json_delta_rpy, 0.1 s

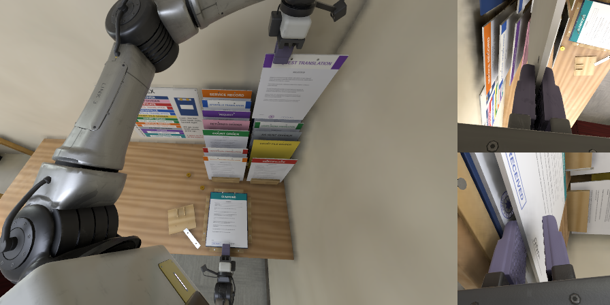R 153 11 34, 73 60 -32, 25 20 95, 20. L 616 220 708, 5 4 -100, -77 -63 -7, 4. Base. Head 42 62. Camera 208 43 951, 35 31 -88, 67 -74 0

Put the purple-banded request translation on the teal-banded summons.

{"right": {"position": {"x": -2.7, "y": -3.4, "z": 3.2}, "rotation": {"roll": 0.6, "pitch": -0.7, "yaw": 0.0}}, "left": {"position": {"x": -17.7, "y": 0.9, "z": -15.7}, "rotation": {"roll": -2.5, "pitch": 3.5, "yaw": -0.1}, "grip": 0.01}}
